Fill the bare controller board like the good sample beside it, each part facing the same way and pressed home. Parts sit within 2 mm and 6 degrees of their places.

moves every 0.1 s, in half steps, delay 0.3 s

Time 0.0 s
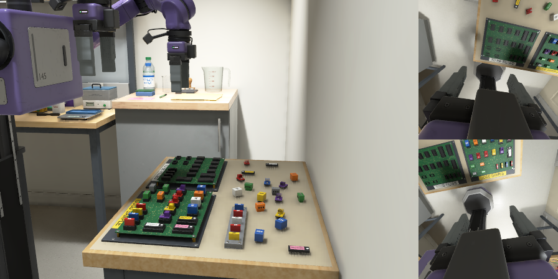C514 R446518453500600500487500401094e387472393 L481536529500600500486500401094e447464604

hold
B505500500
B517500500
B533500500
B547500500
B555500500
B557500501
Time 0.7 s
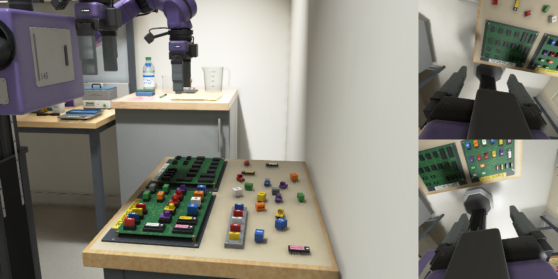C514 R448517453501600500487500401094e389472393 L484535528501600500486500401094e450464603

B552500501
B541500500
B525500500
hold
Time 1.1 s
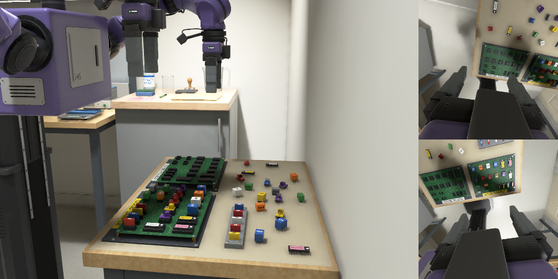C514 R475518449500600500487500401094e416472390 L511536525500600500487500401094e475464600

hold
hold
hold
hold
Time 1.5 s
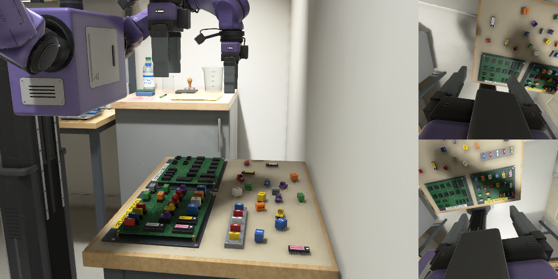C514 R481518448500600500487500401094e422471389 L517536524500600500487500401094e482464599

hold
hold
hold
E500501
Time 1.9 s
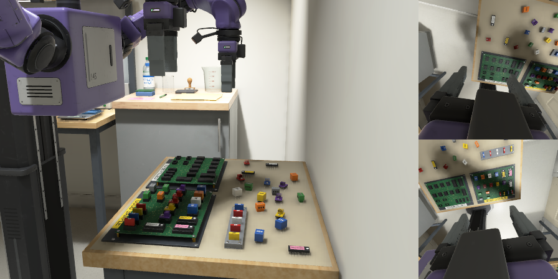C514 R481518448500600500487500401094e422472389 L516536524500600500487500401094e482464599

E506514
E518542
E533573
E542595
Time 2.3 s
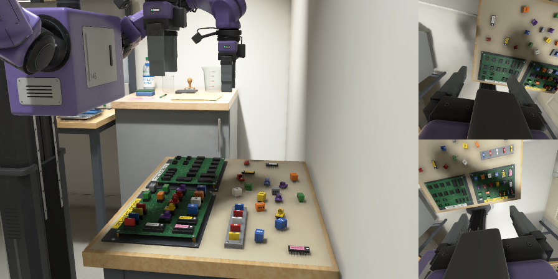C514 R480518448500600500487500401094e422472389 L516535524500600500487500401094e482464599

E542595
E532572
hold
hold
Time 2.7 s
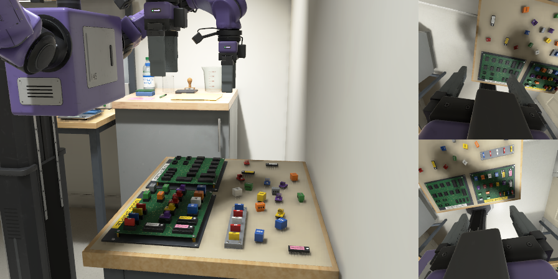C514 R480518448500600500487500401094e422472389 L516535524500600500487500401094e482464599

hold
hold
hold
hold
